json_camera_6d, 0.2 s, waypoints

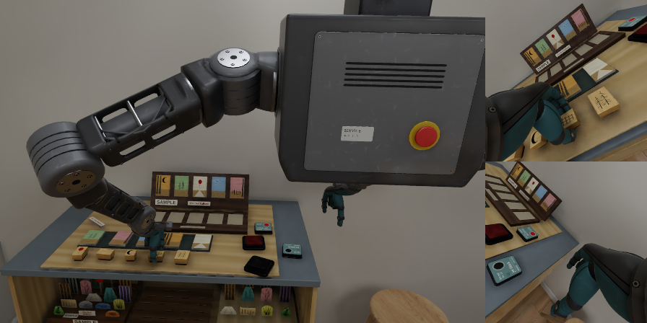R 296 179 1123, -3 95 31, -30 -31 90, 53, tips 15 0 124, 15 93 125, 6 44 74, -10 40 66. L -268 288 1052, -2 94 33, 2 33 -94, 34, tips 15 -22 124, 24 -72 125, 7 -72 125, -10 -40 66. Base. Camera 652, 2 -95 -33
{"right": {"position": [0.296, 0.179, 1.123], "rotation": [-0.954, 0.072, -0.292, -0.300, -0.307, 0.903], "gripper": 0.053, "thumb": [0.015, 0.000, 0.124], "index": [0.015, 0.093, 0.125], "middle": [0.006, 0.044, 0.074], "ring": [-0.010, 0.040, 0.066]}, "left": {"position": [-0.268, 0.288, 1.052], "rotation": [1.000, 0.013, 0.027, 0.022, 0.327, -0.945], "gripper": 0.034, "thumb": [0.015, -0.022, 0.124], "index": [0.024, -0.072, 0.125], "middle": [0.007, -0.072, 0.125], "ring": [-0.010, -0.040, 0.066]}, "base": [0.000, 0.000, 0.000]}

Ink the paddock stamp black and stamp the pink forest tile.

{"right": {"position": [0.296, 0.179, 1.123], "rotation": [-0.954, 0.072, -0.292, -0.300, -0.308, 0.903], "gripper": 0.053, "thumb": [0.015, 0.000, 0.124], "index": [0.015, 0.093, 0.125], "middle": [0.006, 0.044, 0.074], "ring": [-0.010, 0.041, 0.066]}, "left": {"position": [-0.268, 0.288, 1.052], "rotation": [1.000, 0.013, 0.027, 0.022, 0.327, -0.945], "gripper": 0.027, "thumb": [0.015, -0.025, 0.124], "index": [0.024, -0.067, 0.125], "middle": [0.007, -0.067, 0.125], "ring": [-0.010, -0.040, 0.066]}, "base": [0.000, 0.000, 0.000]}
